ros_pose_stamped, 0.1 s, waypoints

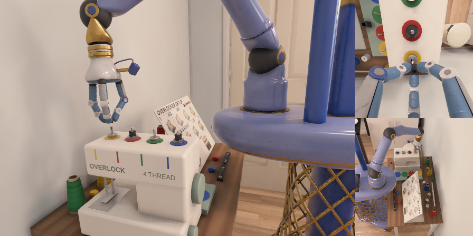R 444 336 295, -6 6 -100, 50 86 2, 12, tips 0 -14 146, 13 7 146, -11 7 146. Base. Camera 88 794 414, 33 -91 -23, -94 -33 -4
pose: {position: {x: 0.4440, y: 0.3363, z: 0.2950}, orientation: {x: -0.261, y: -0.964, z: -0.021, w: 0.038}}
gripper: {position: 0.0119}
thumb: {thumb_x: 0.0000, thumb_y: -0.0137, thumb_z: 0.1459}
index: {index_x: 0.0127, index_y: 0.0071, index_z: 0.1458}
middle: {middle_x: -0.0114, middle_y: 0.0073, middle_z: 0.1456}
base: {forward: 0.0000, left: 0.0000, turn_left: 0.000}

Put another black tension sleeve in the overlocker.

pose: {position: {x: 0.4418, y: 0.3355, z: 0.2911}, orientation: {x: -0.258, y: -0.965, z: -0.020, w: 0.035}}
gripper: {position: 0.0000}
thumb: {thumb_x: 0.0000, thumb_y: -0.0041, thumb_z: 0.1413}
index: {index_x: -0.0004, index_y: -0.0005, index_z: 0.1383}
middle: {middle_x: 0.0010, middle_y: 0.0016, middle_z: 0.1387}
base: {forward: 0.0004, left: -0.0002, turn_left: 0.000}
